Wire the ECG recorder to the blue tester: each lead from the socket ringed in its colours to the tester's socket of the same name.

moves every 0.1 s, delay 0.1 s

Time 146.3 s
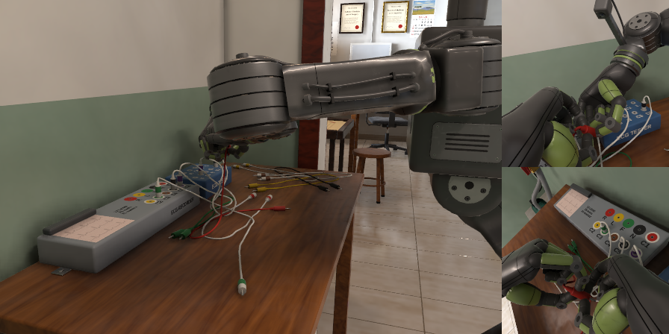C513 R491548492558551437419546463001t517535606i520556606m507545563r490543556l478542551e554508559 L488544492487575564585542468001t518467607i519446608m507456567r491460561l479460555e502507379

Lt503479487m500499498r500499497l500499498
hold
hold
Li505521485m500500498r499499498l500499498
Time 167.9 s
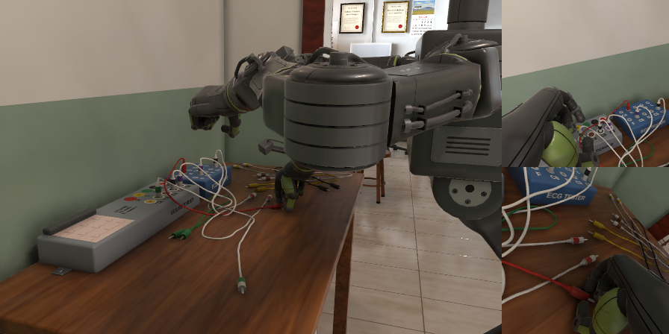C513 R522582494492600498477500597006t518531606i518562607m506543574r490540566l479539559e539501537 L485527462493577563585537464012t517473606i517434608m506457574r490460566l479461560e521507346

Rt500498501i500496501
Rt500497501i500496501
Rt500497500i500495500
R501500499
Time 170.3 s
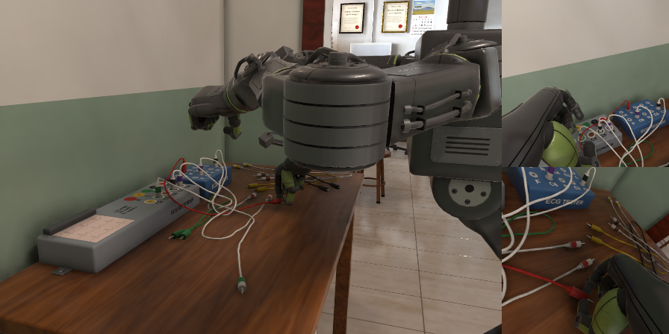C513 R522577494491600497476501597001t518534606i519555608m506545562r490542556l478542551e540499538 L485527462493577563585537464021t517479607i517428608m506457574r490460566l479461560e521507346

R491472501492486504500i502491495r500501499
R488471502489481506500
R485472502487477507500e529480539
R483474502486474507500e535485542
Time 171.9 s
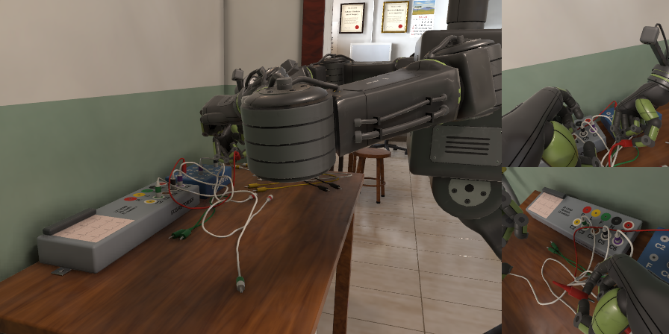C513 R495551492541562433411544486001t518534606i519555608m506545562r490543556l478542551e564501569 L489533478494576564585537464022t517479607i517427608m506457574r490460566l479461560e512513359

R490491497491485496500 L510510530
R493493498494490497500 L508506520501500501500
R497496499497494498500 L505504511
hold
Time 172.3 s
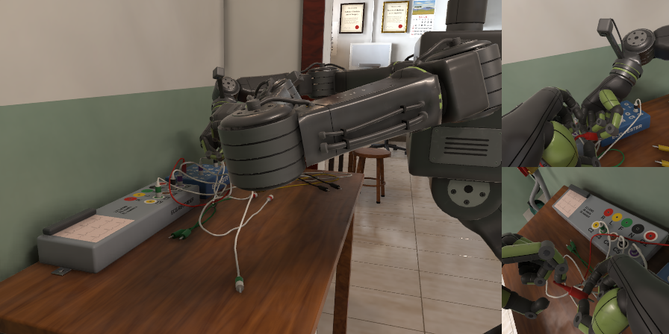C513 R491548492557551436419546464001t518534606i519555608m506545562r490543556l478542551e555508560 L493537489493576565585538464022t517479607i517427608m506457574r490460566l479461560e506520373

hold
L501499500
hold
hold
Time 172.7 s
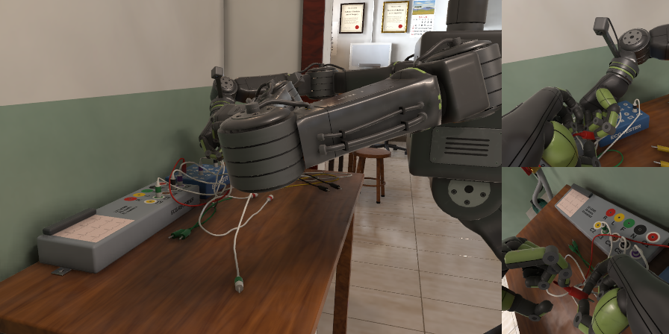C513 R491548492558551436419546463001t518534606i519555608m506545562r490543556l478542551e554508559 L493537490493576565585539464022t517479607i517427608m506457574r490460566l479461560e505520374

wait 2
L499501500500499501500t500498500i500503500
L496505500501497502500t500495500i500505500
L493509500502496503500i500505500
L492511501502495504500i500504500
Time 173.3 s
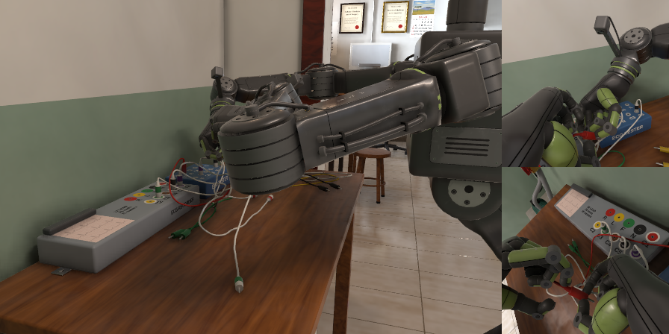C513 R491548492558551436419546463001t518534606i519555608m506545562r490543556l478542551e554508559 L492539490491575565585540466018t517477607i517430608m506457574r490460566l479461560e506522374

L494510503t500498500i500503500
L497509506501498501500
R501498499 L499506506t500501499i500502499
L500504505t500496498i501507497m500500499r500500498l500500498
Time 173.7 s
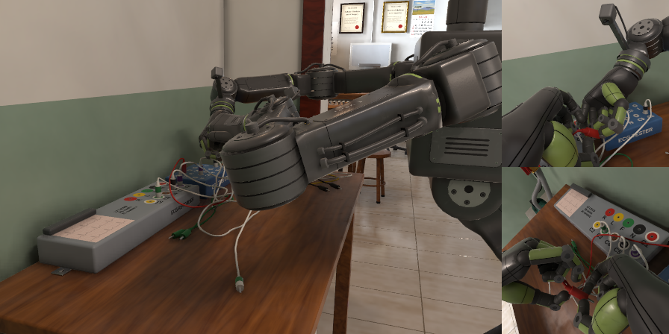C513 R491548492558551436419546463001t518534606i519555608m506545562r490543556l478542551e554508559 L488543491485574566585544471012t517473607i517434608m506457573r490460566l479461560e506527376

Lt500499499i500502499m500500501r499500500l499500500
Lt501495499i501505499m500499500r500499498l500500498
Lt500501501i499496501m500500503r500500501l500500501
Li499496501
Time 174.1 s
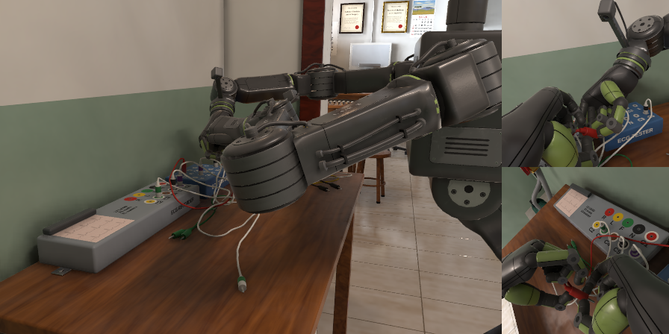C513 R491548492558551436419546463001t518534606i519555608m506545562r490543556l478542551e554508559 L488544492484573566585544472008t517471605i518438606m506457571r490460565l478461559e506528377

Lt500502501m500499504
Lt500496501i500504501m500499504
Li501504500m500499502
Li501505500
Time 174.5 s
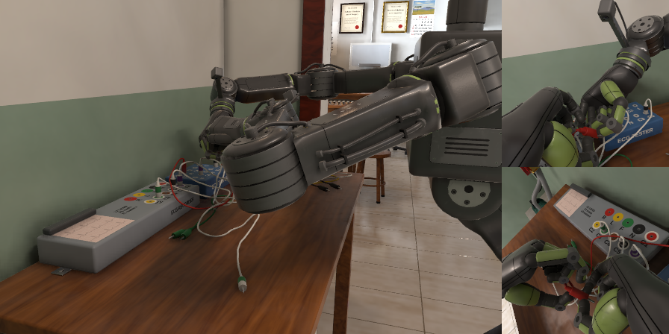C513 R491548492558551436419546463001t518534606i519555608m506545562r490543556l478542551e554508559 L488544492484573566585544472010t517471606i517435608m506456573r490460566l479461559e506528377

Lt501502499i501505500m500500501
Li500505500
Li500505500
Li500505500
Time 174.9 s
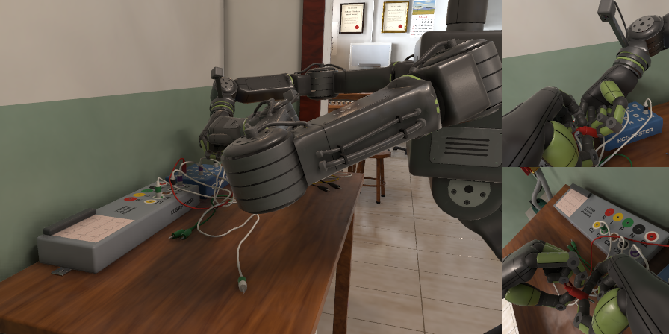C513 R491548492558551436419546463001t518534606i519555608m506545562r490543556l478542551e554508559 L488544492484573566585544472007t518471606i519442608m507456572r490460566l479461559e506528377

Li501505500
Li501505499
Lt500492498i501506496m500500501r500500499l500500499
Ri501490494 Lt501484494i502512491m500500498r500500497l500500497
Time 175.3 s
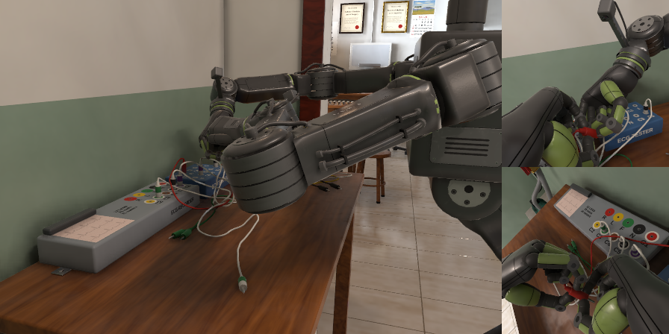C513 R491548492558551436419546463001t518534606i519555608m506545562r490543556l478542551e554508559 L488544492484573566585544472005t518472606i519447608m507457572r490460566l479461559e506528377

Lt502479490i504517487l501500497
R501498499500499500500 Lt502480489m500500497r500500497
Lt502480488i504520486m500500497r500500497l501499498
Lm500500497l500500498
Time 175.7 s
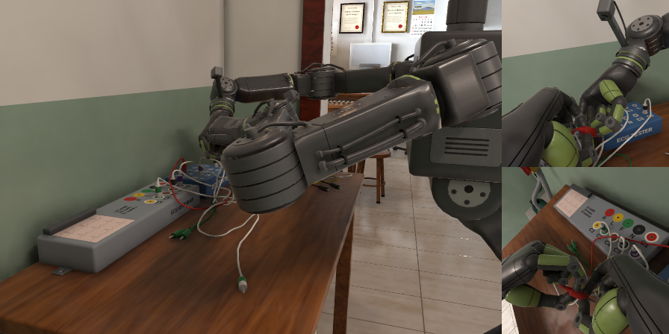C513 R491548492558551437419546463001t518534606i519555608m506545562r490543556l478542551e554508559 L488544492485573566585544472001t518467607i519446608m507456571r490460563l479461557e506528377

R502499498 Lt502480488m500500497r500500497l500500498
Li505521485m500500497r500500497l500500498
hold
L500500501t503480487i505521484m500500497r500499498l500499498
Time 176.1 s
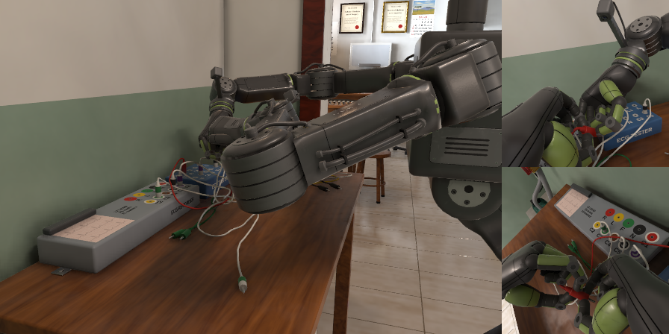C513 R491548492558551437420546462001t517534606i519555608m506545562r490543556l478542551e554508559 L488544492485573566585544472001t517467607i519446609m507455568r491460559l479460554e506528377

hold
hold
L501499500m500500497r499499499l500499499
hold
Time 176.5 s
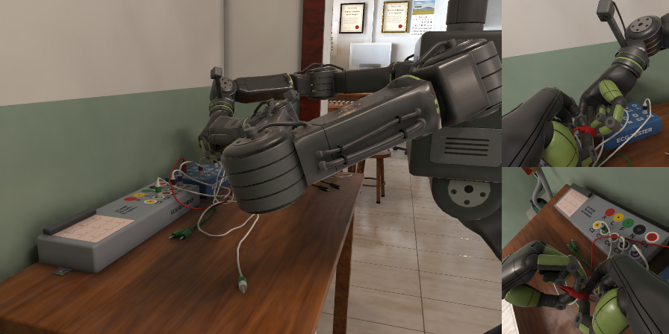C513 R491548492558551437420546462001t517534606i519555608m506545562r490543556l478542551e554508559 L488544492485573566585544471001t518467607i519446609m507455566r491459558l479459552e506528377

hold
Lm500500498r500499499
Lt502480488
Lt502483491i504517488m500501500r500499501l500500501
Lt500493495i501504494m500502504r500501504l501501504
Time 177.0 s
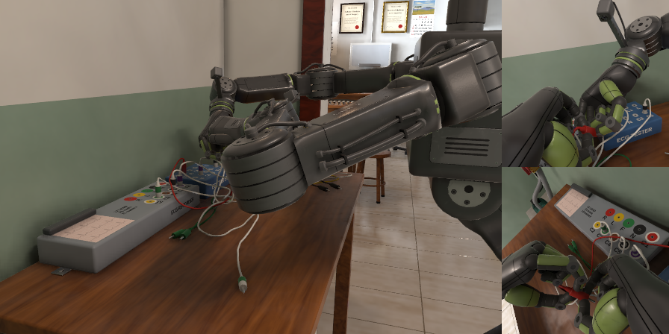C513 R491548492559551437420546462001t517534606i519555608m506545562r490543556l478542551e554508559 L488544492485573566585544472001t518467607i519446609m507455564r490458556l478458551e506528377

Lt500501499i499493498m500501509r500502508l501502506
Lt500504501i499490499m500501506r500501505l500501503
Lt500505502i499491500m499500505l500500502
Lt500505501m499500505r500500502l500500502
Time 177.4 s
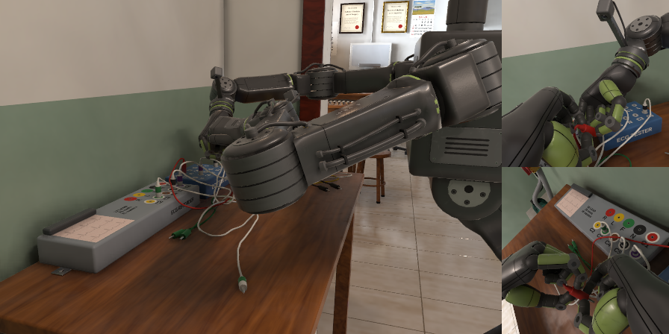C513 R491548492559551437420546462001t518534606i519555608m506545562r490543556l478542551e554508559 L488544492485573566585544472004t518468606i518440607m507457570r490460563l479460556e506528377

Lt500501499i500499500m499499508
Lm500499506r500500502
Lm500499506r500500502l500500501
Li500501500m500499504r500500501
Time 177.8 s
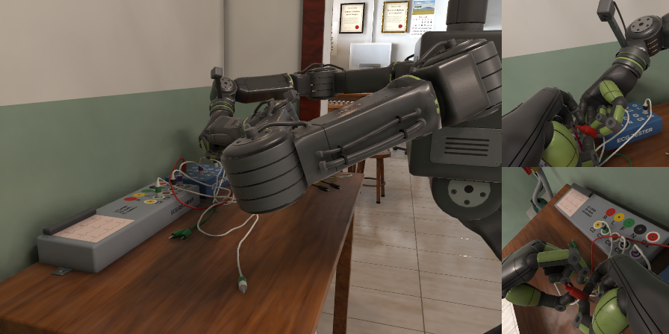C513 R491548492559551437420546462001t518534606i519555608m506545562r490543556l478542551e554508559 L488544492484573566585544472011t518471607i518435608m506457575r490460565l478460558e506528377

L502499502t500499500m500499503l500501501
L502499503
L502499503
Lm500499501
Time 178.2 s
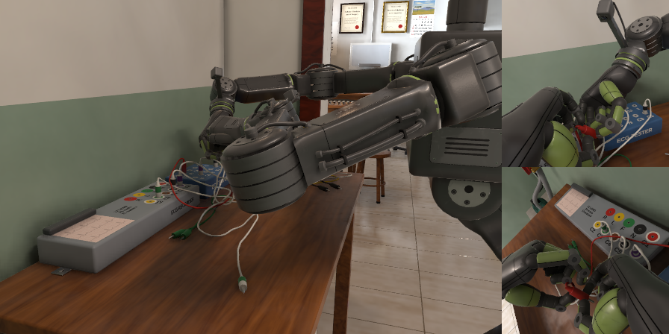C513 R491548492559551437420546462001t517534606i519555608m506545562r490543556l478542551e554508559 L488544492484573566585544472010t518470607i518435608m506456576r490460566l478461559e506528378

Ll501500500
Lt500496500i500505500m500500499
Lt500496500m500500499
Lt500496500i501505500
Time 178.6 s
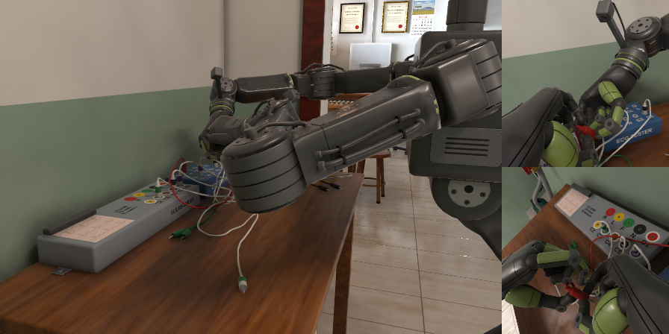C513 R491548492559551437420546462001t517534606i519555608m506545562r490543556l478542551e554508559 L488544493484573566585544472008t518470607i518436608m506456575r490460566l479461560e506528378

Lt500502500i501505500
Li501505500
Li500505500
Li500505500
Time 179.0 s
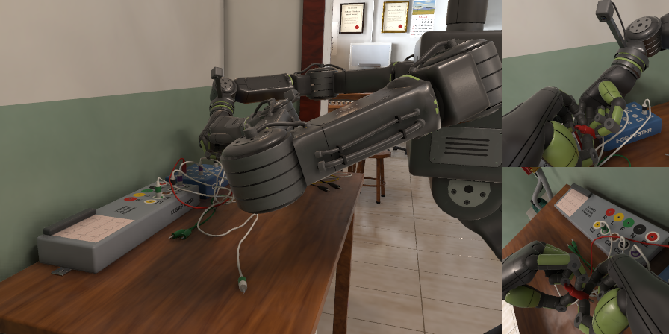C513 R491548492559551437420546462001t517534606i519555608m506545562r490543556l478542551e554508559 L488544493484573566585544472005t517469607i519443608m506456574r490460566l479461560e506528378

Lt500497499i500502499m500500501
Lt501488495i502509494m500500499r500500498l500500498
Lt502481491i504515489m500500497r500500497
Lt502479488i504518487m500500497l501500497
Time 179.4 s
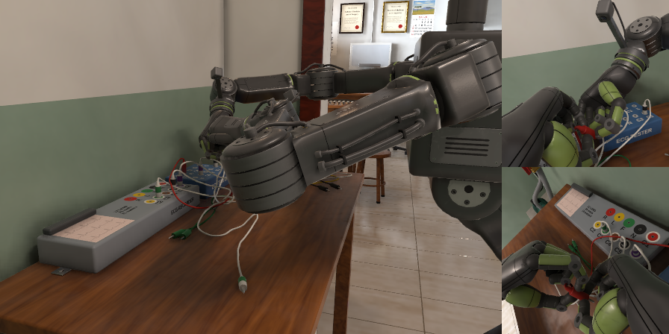C513 R491548492559551437420546462001t517534606i519555608m506545562r490543556l478542551e554508559 L488544493484573566585544472002t518468607i519445608m506456573r490460566l479461559e506528378

L501499500500500501500m500500497r500500497
Lt502479487i504519487m500500497r500500497l501499497
Lm500500497
Lm500500497r500500497l500500498
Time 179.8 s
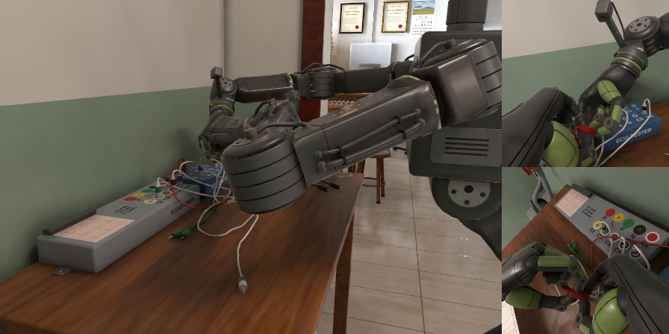C513 R491548492558551437419546462001t517534606i519555607m506545562r490543556l478542551e554508559 L489544493484573566585544472001t518467607i519445608m506456568r490460562l479461556e506528378

L500499501m500500497l500500498
Li504520486m500500497r500499497l500500498
hold
Lm500499498l500499498
Lt502479486r499499498
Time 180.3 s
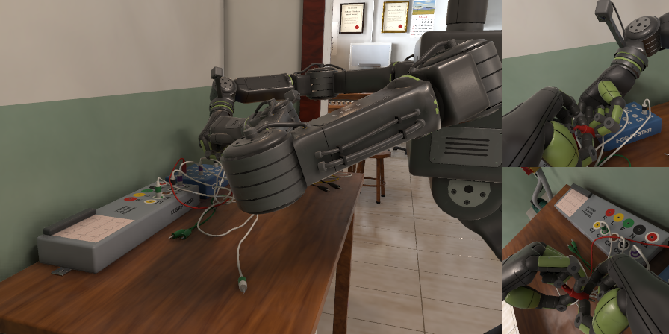C513 R491548492558551437419546462001t517534606i519555607m506545562r490543556l478542551e554508559 L489544493484573566585544472001t518467607i519445608m506456564r490459558l479460552e506528378

hold
R501499500
Lr500498499l500499500
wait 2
R501499500 L501499500
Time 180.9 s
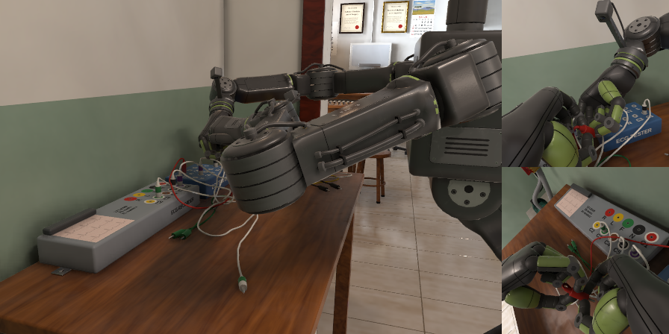C513 R490548492559551437420546462001t517534606i519555607m506545562r490543556l478542551e554508559 L488544493484573566585544472001t518466607i519445608m506455563r490457556l478458551e506528378

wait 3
Rt501503499i501493496
Rt500501499i500497498
Rt500499500i500501500
Rt500497501i500503500
Rt500495501i499504500
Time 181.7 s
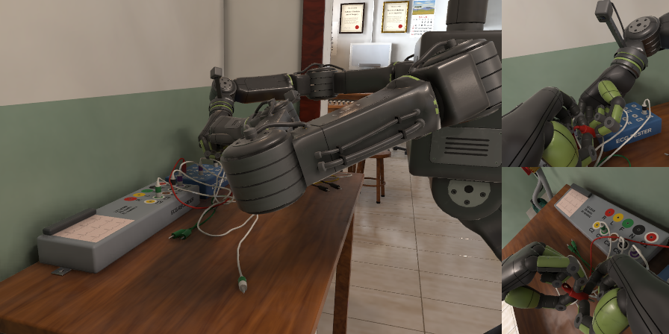C513 R490548492559551437420546462002t517533607i519556608m506545562r490543556l478542551e554508559 L489544493484573566585544472001t517466607i519445608m506455563r490457556l478458551e506528378

Rt500492499i499511499m500499505r500499502l500500502 L501499500
Rt500494501i499509500m500498507r500498506l501498505
Rt500499499m500499509r500499504l500499503
Ri500501501m500500506r500499507l501498505
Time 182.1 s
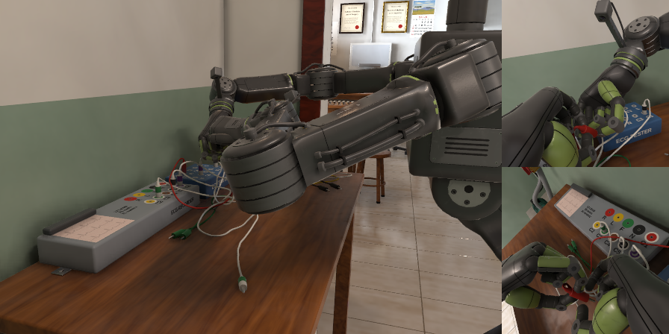C513 R490548492559551437420546462014t517526607i518566607m506543567r490541558l478541553e554508559 L489544493484573566585544472001t517466607i519445609m506455563r490457556l478458551e506528378

Rm500501504
Rm500500502r500499505
R500498500m500500502r500500502l500500502
R499497501
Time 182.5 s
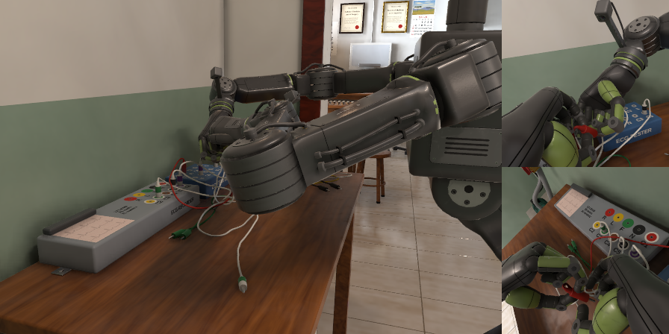C513 R490548492559551437420546462013t517527606i518567608m506543573r490540565l479539558e554508559 L489544493484573566585544472001t517466607i519445609m506455563r490457556l478458551e506528378

R497494507501500501500
R495491514502501502500
R499488520506502504500 L496498498497501500500
R507486523510503507500 L490496496494503501500
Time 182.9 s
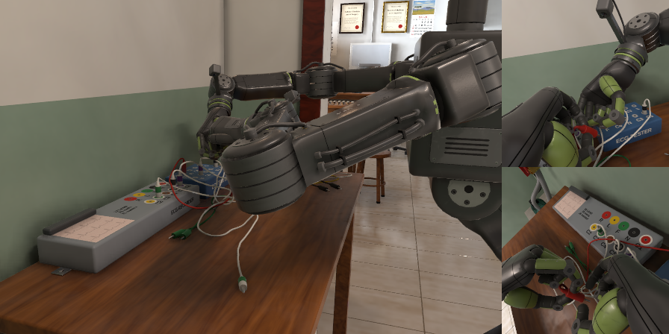C513 R489546495558552437419545463013t517527606i518567608m506543574r490540566l478539559e553507559 L488544493484573566585544472001t517466607i519445609m506455563r490457556l478458551e506528378

R518484523516504512500 L479493492488505502500
R528483521521505515500 L469491489483507502500
R534483519524506517500e543461528 L460488486478509502500
R536484518525507518500e543463522 L455488483475510503500
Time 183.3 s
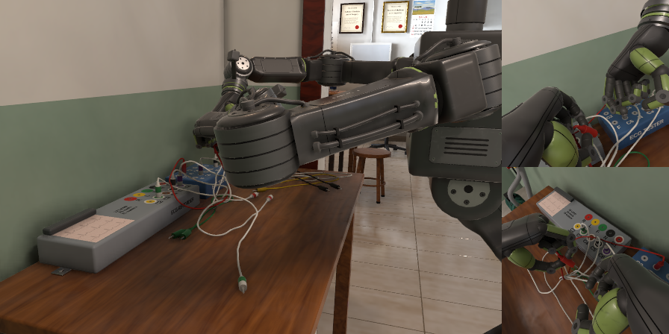C513 R495541506544573448410538478013t517527606i518567608m506543574r490540566l478539559e565497569 L480543490487583554582540459001t517466607i519445609m506455563r490457556l478458551e504518376

R537484517525507517500 L453490482475510503500
R537484516524506517500 L454495482476510503500
R533486515523505516500 L455502482479509503500
R529489513520505513500 L456508483481508502500
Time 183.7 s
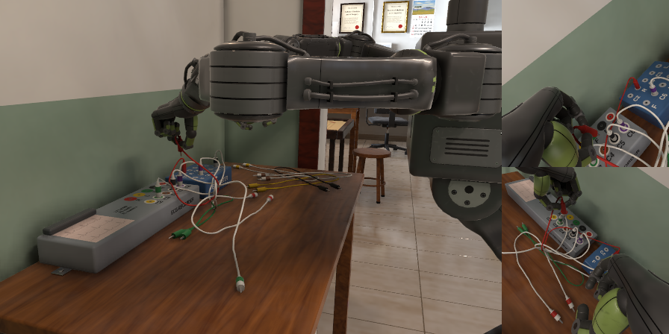C513 R509535515517596477401517498013t517527606i518567608m506543574r490540566l478539559e583484577 L460540481488597523573524435001t517466607i519445609m506455563r490457556l478458551e501500379

R521492509515504509500 L460513484484507502500e495495521
R514495505510502506500 L466515486487506502500e496499519
R507497502505501503500 L476519489490504502500e497505515
L486522493494502502500e498509510
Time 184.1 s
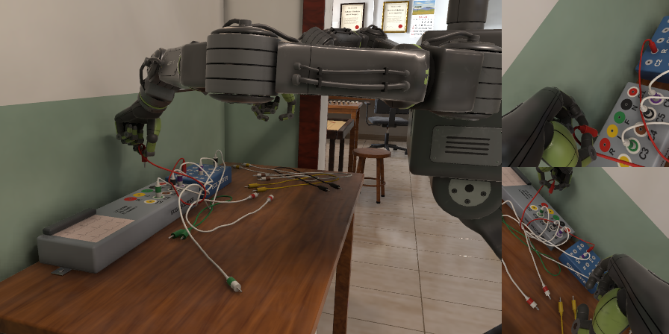C513 R517532520500600499400500506013t517527606i518567608m506543574r490540566l478539559e591480579 L442545474487599500565509424001t517466607i519445609m506455563r490457556l478458551e499497388

L494521497497501501500e499510506
L499518498e499508504
L501513499500500501500
L501508499
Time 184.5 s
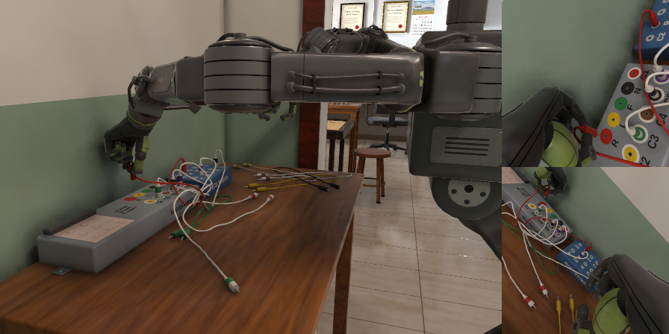C513 R518532521500600500400500507013t517527606i518567608m506543574r490540566l478539559e592480579 L438555472486599494563504422001t517466607i519445609m506455563r490457556l478458551e499501391

hold
hold
L501499500
hold
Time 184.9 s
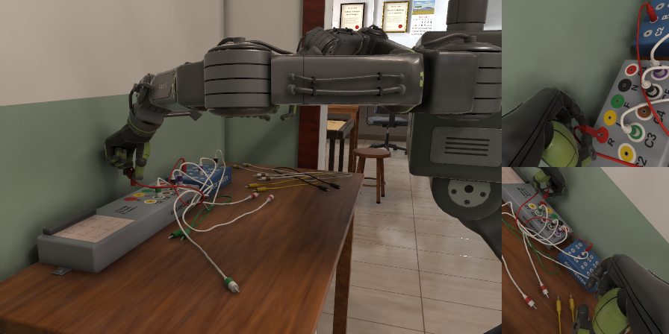C513 R518532521500600500400500507013t517527606i518567608m506543574r490540566l478539559e592480579 L438557473485599495563505422001t517466607i519445609m506455563r490457556l478458551e499502391

hold
L501499499
R501499499 L501499498
R501499498
L501499498
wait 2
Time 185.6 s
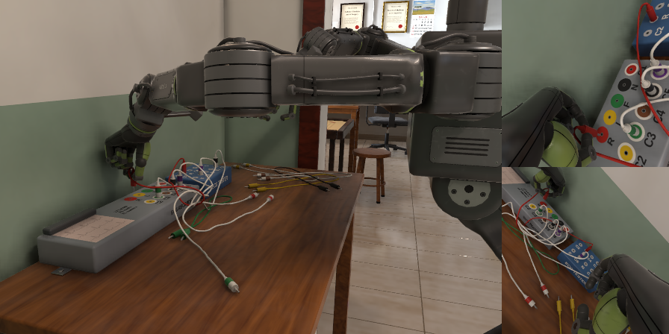C513 R518532520500600500400500507013t517527606i518567608m506543574r490540566l478539559e591480579 L438557472485599495563505422001t517466607i519445609m506455563r490457556l478458551e499502390

hold
L500500499501500500500
L498502499502500500500
L497504499504500501500
L496505500504500501500
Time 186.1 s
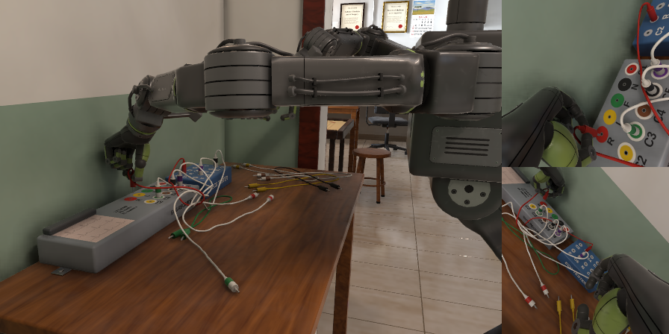C513 R518532520500600500400500507013t517527606i518567608m506543574r490540566l478539559e591480579 L437558472485599496563506423001t517466607i519445609m506455563r490457556l478458551e499502390

L497505500503500501500
L499504500502500501500
L500504499
L500504499
